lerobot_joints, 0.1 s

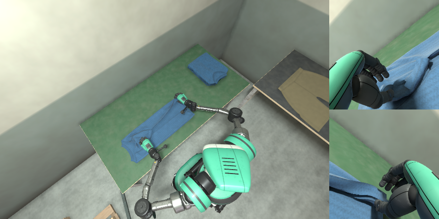R joints 61 51 -66 91 5 -38 71, 693 -248 47, 51 -1 -86, 86 1 51, 27, tips 15 26 124, 21 68 125, 4 68 125, -12 68 122, -28 70 109. L joints 84 68 -100 123 -3 -54 94, 564 221 65, 50 1 -86, -86 1 -50, 25, tips 15 -27 125, 21 -67 125, 4 -67 125, -12 -67 121, -28 -69 109. Torso joints 212. Base. Camera 195 259 1366, 34 -24 -91, -65 -76 -4
{"right_j1.pos": 61.3, "right_j2.pos": 50.9, "right_j3.pos": -66.1, "right_j4.pos": 90.6, "right_j5.pos": 5.0, "right_j6.pos": -38.4, "right_j7.pos": 70.6, "right_grip.pos": 28, "right_thumb_x.pos": 14.6, "right_thumb_y.pos": 26.0, "right_thumb_z.pos": 124.4, "right_index_x.pos": 20.9, "right_index_y.pos": 67.5, "right_index_z.pos": 125.2, "right_middle_x.pos": 4.1, "right_middle_y.pos": 67.5, "right_middle_z.pos": 125.1, "right_ring_x.pos": -12.3, "right_ring_y.pos": 68.1, "right_ring_z.pos": 121.5, "right_little_x.pos": -27.6, "right_little_y.pos": 70.3, "right_little_z.pos": 109.0, "left_j1.pos": 84.1, "left_j2.pos": 68.4, "left_j3.pos": -100.3, "left_j4.pos": 122.6, "left_j5.pos": -2.6, "left_j6.pos": -54.0, "left_j7.pos": 94.4, "left_grip.pos": 26, "left_thumb_x.pos": 15.1, "left_thumb_y.pos": -26.9, "left_thumb_z.pos": 124.7, "left_index_x.pos": 20.8, "left_index_y.pos": -66.5, "left_index_z.pos": 125.2, "left_middle_x.pos": 3.9, "left_middle_y.pos": -66.7, "left_middle_z.pos": 125.5, "left_ring_x.pos": -12.5, "left_ring_y.pos": -67.1, "left_ring_z.pos": 121.5, "left_little_x.pos": -27.6, "left_little_y.pos": -68.9, "left_little_z.pos": 109.2, "t1.pos": 212.3, "forward.pos": 0.0, "left.pos": 0.0, "turn_left.pos": 0.0}

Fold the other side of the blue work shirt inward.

{"right_j1.pos": 65.9, "right_j2.pos": 50.9, "right_j3.pos": -68.3, "right_j4.pos": 89.9, "right_j5.pos": 16.4, "right_j6.pos": -41.2, "right_j7.pos": 63.4, "right_grip.pos": 37, "right_thumb_x.pos": 14.6, "right_thumb_y.pos": 21.9, "right_thumb_z.pos": 124.4, "right_index_x.pos": 20.9, "right_index_y.pos": 71.6, "right_index_z.pos": 125.2, "right_middle_x.pos": 4.1, "right_middle_y.pos": 71.6, "right_middle_z.pos": 125.2, "right_ring_x.pos": -12.3, "right_ring_y.pos": 72.1, "right_ring_z.pos": 121.5, "right_little_x.pos": -27.7, "right_little_y.pos": 73.9, "right_little_z.pos": 109.0, "left_j1.pos": 87.5, "left_j2.pos": 67.6, "left_j3.pos": -99.6, "left_j4.pos": 121.4, "left_j5.pos": 9.0, "left_j6.pos": -53.9, "left_j7.pos": 87.6, "left_grip.pos": 34, "left_thumb_x.pos": 15.1, "left_thumb_y.pos": -24.5, "left_thumb_z.pos": 124.6, "left_index_x.pos": 20.8, "left_index_y.pos": -69.5, "left_index_z.pos": 125.2, "left_middle_x.pos": 3.9, "left_middle_y.pos": -69.2, "left_middle_z.pos": 125.5, "left_ring_x.pos": -12.5, "left_ring_y.pos": -70.0, "left_ring_z.pos": 121.5, "left_little_x.pos": -27.7, "left_little_y.pos": -73.1, "left_little_z.pos": 109.2, "t1.pos": 212.3, "forward.pos": -0.1, "left.pos": 0.0, "turn_left.pos": 0.0}
